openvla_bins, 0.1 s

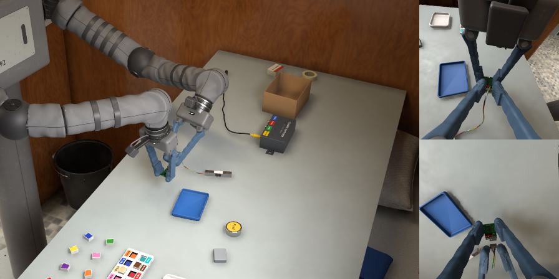R -127 94 1667, 6 72 69, -82 -36 45, 23. L -107 56 1679, -46 88 -13, -82 -36 45, 13. Camera 1113, 4 -81 -58

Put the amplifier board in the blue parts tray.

123 132 121 128 127 127 28 129 132 129 129 128 128 16
